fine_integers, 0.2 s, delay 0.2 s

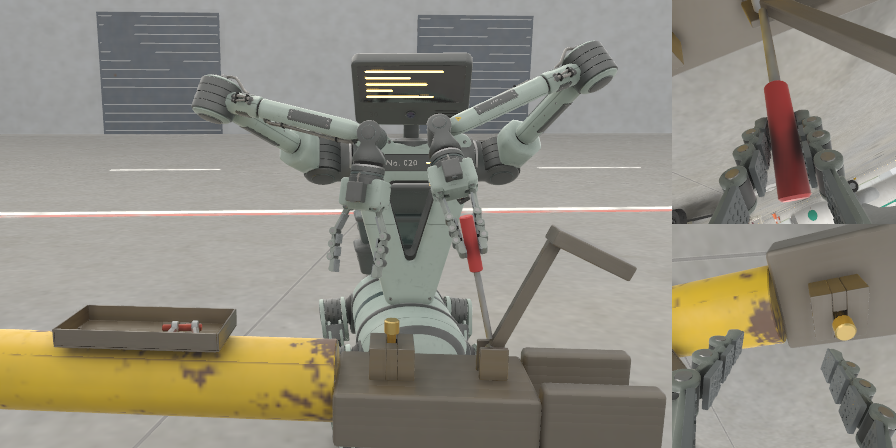R 500 -156 725, 23 -13 -97, 50 87 0, 75. L 566 42 783, 66 14 -74, 7 97 24, 23. Camera 1684 -221 1040, -98 2 -19, 2 100 0
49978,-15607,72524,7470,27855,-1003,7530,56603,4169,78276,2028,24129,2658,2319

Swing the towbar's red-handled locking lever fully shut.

50023,-15647,72496,7478,27869,-991,7533,56366,1715,77381,2751,23904,3905,36
